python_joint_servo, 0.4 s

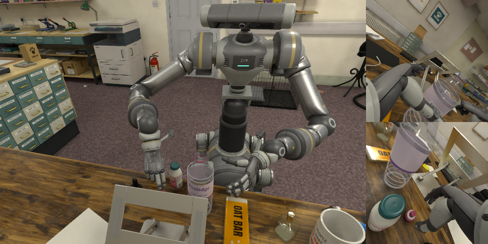R joints 49 58 -37 102 -122 58 -170, 622 -293 90, 0 0 -100, 93 36 0, 51, tips 12 8 104, 20 71 105, 5 71 105, -8 34 56, -18 32 50. L joints 52 27 -55 98 22 -15 108, 640 -76 169, 10 -99 -13, -100 -10 0, 81, tips 12 23 96, 18 -102 97, 3 -102 98, -11 -103 95, -24 -100 76. Torso joints 216. Camera 1120 -116 650, -84 -15 -53, -15 99 -4
right.servo_j([0.848, 1.011, -0.654, 1.777, -2.126, 1.018, -2.969])
right.gripper.move(0.051)
right.move_thumb(0.012, 0.008, 0.104)
right.move_index(0.020, 0.071, 0.105)
right.move_middle(0.005, 0.071, 0.105)
right.move_ring(-0.008, 0.034, 0.056)
right.move_little(-0.018, 0.032, 0.050)
left.servo_j([0.903, 0.467, -0.967, 1.714, 0.379, -0.268, 1.884])
left.gripper.move(0.081)
left.move_thumb(0.012, 0.023, 0.096)
left.move_index(0.018, -0.102, 0.097)
left.move_middle(0.003, -0.102, 0.098)
left.move_ring(-0.011, -0.103, 0.095)
left.move_little(-0.024, -0.100, 0.076)
torso.move(0.216)

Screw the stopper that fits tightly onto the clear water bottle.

right.servo_j([0.792, 0.946, -0.695, 1.686, -2.198, 0.913, -2.992])
right.gripper.move(0.048)
right.move_thumb(0.013, 0.009, 0.104)
right.move_index(0.020, 0.070, 0.105)
right.move_middle(0.005, 0.069, 0.105)
right.move_ring(-0.008, 0.034, 0.055)
right.move_little(-0.017, 0.032, 0.050)
left.servo_j([0.890, 0.293, -0.985, 1.543, 0.242, -0.230, 1.912])
left.move_thumb(0.013, 0.016, 0.099)
left.move_index(0.018, -0.093, 0.100)
left.move_middle(0.003, -0.096, 0.100)
left.move_ring(-0.011, -0.099, 0.097)
left.move_little(-0.023, -0.095, 0.080)
